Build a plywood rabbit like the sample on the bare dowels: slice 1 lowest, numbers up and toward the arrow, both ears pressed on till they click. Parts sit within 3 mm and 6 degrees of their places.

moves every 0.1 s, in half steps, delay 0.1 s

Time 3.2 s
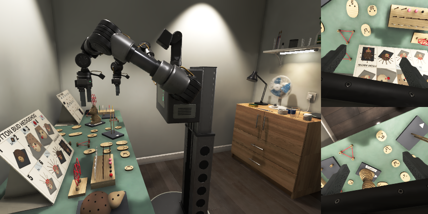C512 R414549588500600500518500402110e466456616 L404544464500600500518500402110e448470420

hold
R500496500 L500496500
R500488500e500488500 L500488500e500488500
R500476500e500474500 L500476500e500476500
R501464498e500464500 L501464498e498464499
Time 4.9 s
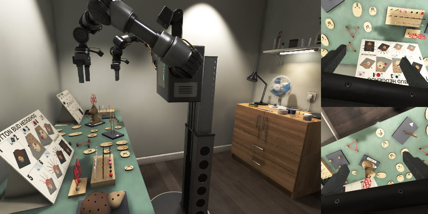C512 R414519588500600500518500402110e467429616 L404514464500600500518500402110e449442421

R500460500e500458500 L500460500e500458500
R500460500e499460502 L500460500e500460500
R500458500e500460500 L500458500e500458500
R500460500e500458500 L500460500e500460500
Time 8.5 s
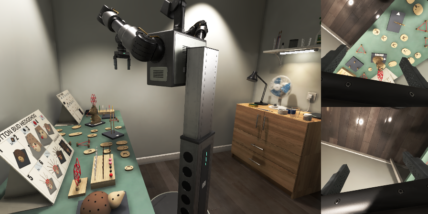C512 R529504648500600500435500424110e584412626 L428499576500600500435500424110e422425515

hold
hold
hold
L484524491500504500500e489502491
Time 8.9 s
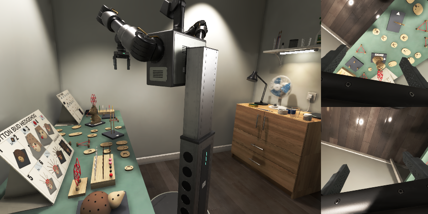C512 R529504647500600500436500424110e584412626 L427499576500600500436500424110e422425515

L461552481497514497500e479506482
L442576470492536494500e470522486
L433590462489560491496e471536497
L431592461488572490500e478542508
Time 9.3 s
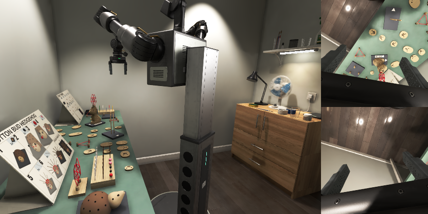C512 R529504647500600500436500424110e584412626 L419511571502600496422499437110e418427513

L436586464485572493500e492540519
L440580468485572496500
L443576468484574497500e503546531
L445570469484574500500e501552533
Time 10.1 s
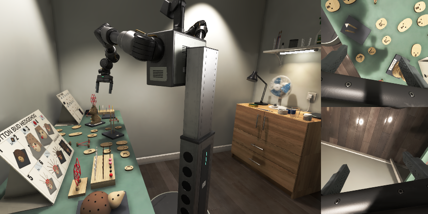C512 R529505647500600500436500424110e584412626 L393545558490596474408501539106e415447522

L444566476487574512500e478552495
L446564478488574514500e472548484
L443566478490574515500e464550472
L443566481493574515500e455556460
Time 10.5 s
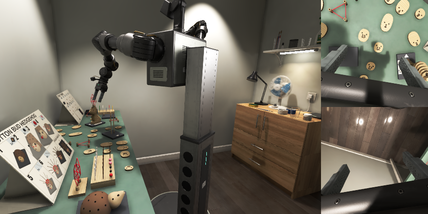C512 R529505648500600500436500424110e584412626 L381559553468592476441500581106e411458521

L442566482494576516500e448558443
L442566485497576519500e444562430
Re500500500 L445566488500574518500e443564415
L446570486503574518500e440568394
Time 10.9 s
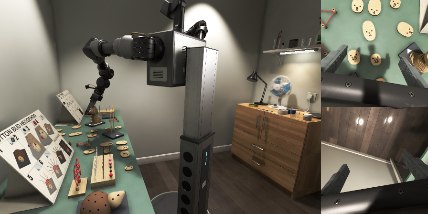C512 R529505648500600500436500424110e584412626 L369573549450586495491501600106e401470510

L445572485506576518500e445570378
L445574485508574515500e455568370
L443576484511574515500e469574369
L442580482513574516500e485590378
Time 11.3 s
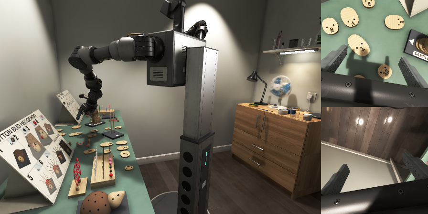C512 R529505647500600500436500424110e584412626 L357589546447580526544500590106e390485488

L440580481514572514500e504602399
L447574482514562512500e518602429
L458558485514548509500e526588459
L478534492510528506500
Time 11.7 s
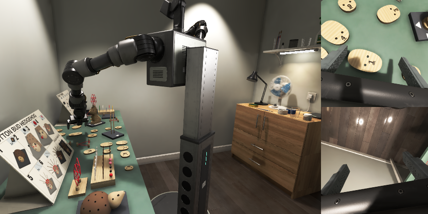C512 R529504647500600500436500424110e584412626 L346606542459573555580500559106e390504468

hold
hold
hold
hold
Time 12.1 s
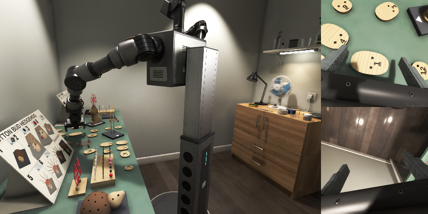C512 R529505648500600500436500424110e584412626 L344609541463571560585500553106e393511466

hold
L499500502
hold
hold
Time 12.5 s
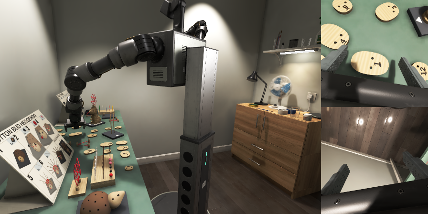C512 R529504647500600500436500424110e584412626 L344609541462571560585500553106e393511466

hold
L498522496500498500500
L498544490
L501544493498498499500
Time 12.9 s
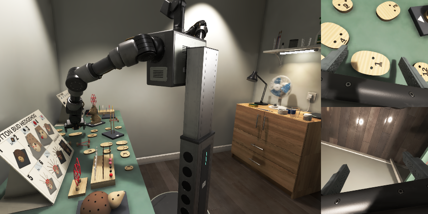C512 R529504647500600500436500424110e584412626 L344612541462571560585500553106e394513467

L500526497500498500472
L500512500
hold
hold
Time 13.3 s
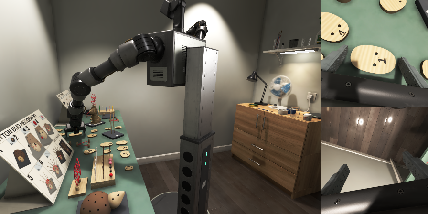C512 R529504647500600500436500424110e584412626 L344617540462571560584500554098e397519469

hold
hold
L503496500500502500490
L514472499500508500490
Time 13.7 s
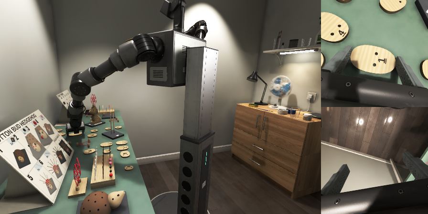C512 R529504647500600500436500424110e584412626 L344617540462571560584500554089e397519469

L531444497500520500500e470446451
L560420493498540499500e464428428
L587408492501558498500e468422420
L601406491501570498500e474422431
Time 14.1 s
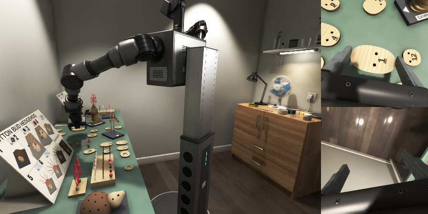C512 R529505648500600500436500424110e584412626 L353605540474571565593501536089e392509460

L606412489500578497500e483430446
L607416491500580497500e488434461
L607420488501578498500e491440474
L612422485501576498500e492440485
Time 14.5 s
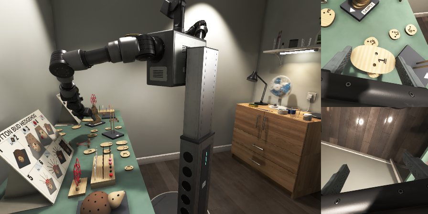C512 R529504647500600500436500424110e584412626 L375587537512571569599500483089e387494448

L614424483500572497500e491450498
L601438488498558499500
L580458494498542499500
L547480497498524499500
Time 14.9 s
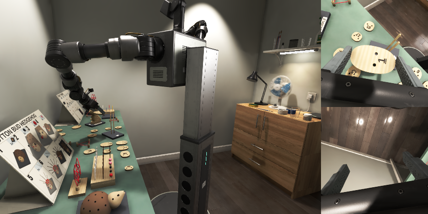C512 R529504647500600500436500424110e584412626 L396573534541571558581501442089e386484446

L517492499
hold
L501500498
L507500504
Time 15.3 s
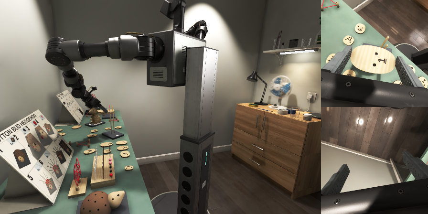C512 R529505648500600500436500424110e584412626 L400571534545571554577500436089e386481448

L540500521
L570500535
L559502529501498498500
L532504514
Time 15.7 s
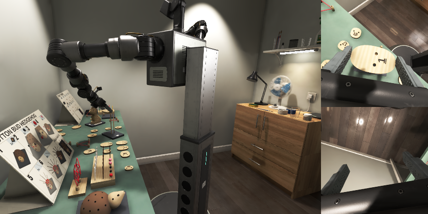C512 R529504647500600500436500424110e584412626 L409571539545571554577500436089e385482450

L518508507
L519510508
L516510506
L509510505
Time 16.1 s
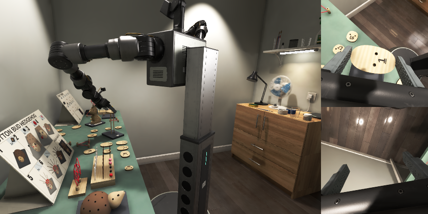C512 R529504647500600500436500424110e584412626 L414573541545570555578499437089e386485451

L503514503
L500524500
L500546497
L498568499
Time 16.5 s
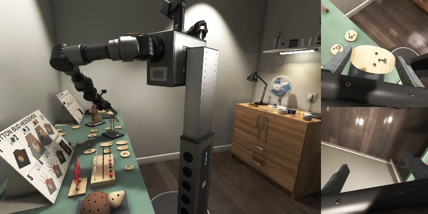C512 R529505648500600500436500424110e584412626 L415577541545570555578499437089e386487453

L500580500
L500582500
L498582499e514550527
L500580500e515550528
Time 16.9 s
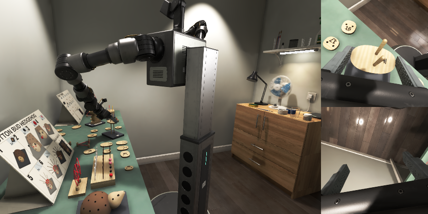C512 R529504647500600500436500424110e584412626 L415594541546570555577499437089e388498457

L500580500
L500576500
L498558499
L500536500
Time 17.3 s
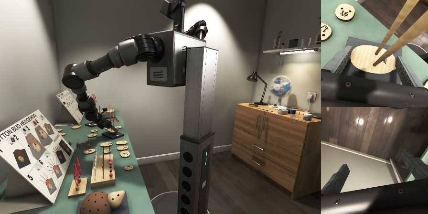C512 R529504647500600500436500424110e584412626 L415611541546570555577499437089e392509463

hold
L501504498
hold
hold
hold
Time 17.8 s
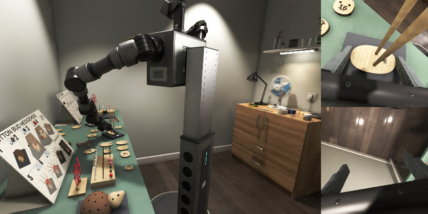C512 R529504647500600500436500424110e584412626 L414614541545570555578500437089e393513464

L500500500500500500515
hold
hold
hold
L500496500
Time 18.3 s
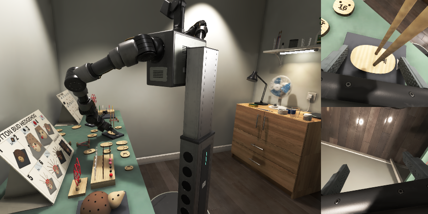C512 R529504647500600500436500424110e584412626 L414614541545570555578500437104e393513464

L500478497499500502500
L498456493497500503500
L496430483492500506500
L493410474488500508500
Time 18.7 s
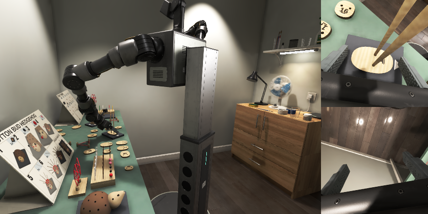C512 R529505648500600500436500424110e584412626 L414609541544571554578500437104e391509463

L490402468485500511500e476416457
L490402465483500514500e482418459
L490404463480502515500
L490402463480502515500
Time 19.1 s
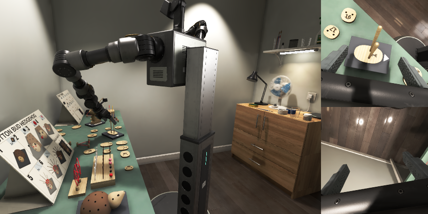C512 R529504647500600500436500424110e584412626 L413590534537580547578500438104e387492454

L488402461480500515500
L489402460480500515500
L489404460480500515500
L489404460480502515500e505410491
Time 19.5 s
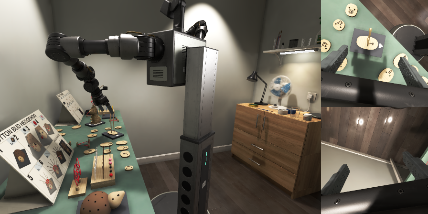C512 R529505648500600500436500424110e584412626 L410569526528589536578500437104e385474449

L489404460481502513500
L488406461483500511500
L490420468487500510500
L494444476489500507500
